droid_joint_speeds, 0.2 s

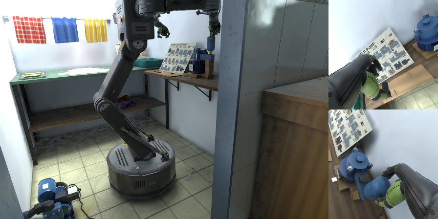R joints 90 27 -85 84 84 -59 9, 571 -29 1047, 0 0 -100, 67 74 -1, 50, tips 11 11 124, 23 77 125, 6 75 125, -10 40 60, -21 40 54. L joints 56 98 -47 143 69 -72 60, 346 339 1064, 0 0 -100, -99 -15 0, 20, tips 17 -23 106, 17 -71 107, 6 -44 74, -9 -40 66, -22 -39 60. Torso joints 457. Base. Camera -316 -1296 1027, 35 88 -32, 93 -38 -3

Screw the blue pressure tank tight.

[0.19, -0.10, -0.27, 0.44, -1.13, -0.46, 2.44, 0.63, 0.000, 0.000, 0.000, 0.000, 0.000, 0.000, 0.000, 0.000, 0.000, 0.000, 0.000, 0.000, -0.001, 0.001, -0.006, 0.00, 0.00, 0.00, 0.00, 0.00, 0.00, 0.00, 0.79, 0.000, 0.000, 0.000, 0.000, 0.000, 0.000, 0.000, 0.000, 0.000, 0.000, 0.000, 0.000, 0.000, 0.000, 0.000, 0.000, 0.000, 0.000, 0.00]
